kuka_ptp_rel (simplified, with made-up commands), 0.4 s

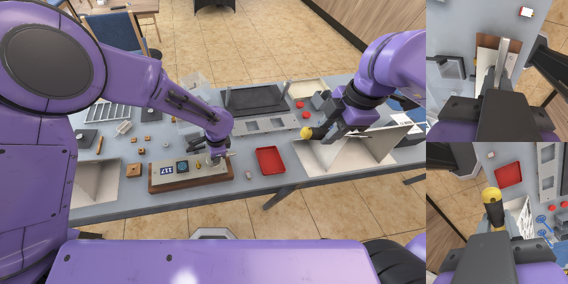R joints 133 78 69 126 -25 -128 4, 380 -300 317, 0 0 -100, 100 0 0, 32. L joints 138 -12 36 105 -16 -42 -11, 409 -10 126, 1 0 -100, -98 -18 -1, 16. Torso joints 840. Base. Head 0 57. Camera 121 -1 682, 54 0 -84, 0 -100 0

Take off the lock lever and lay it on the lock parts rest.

R: PTP_REL {A1 -0.04, A2 -0.14, A3 0.00, A4 -0.08, A5 -0.02, A6 0.07, A7 -0.01}
R: GRIP(22.0)
L: PTP_REL {A1 3.13, A2 14.66, A3 -2.97, A4 10.58, A5 -10.68, A6 -0.78, A7 -18.73}
L: GRIP(0.0)
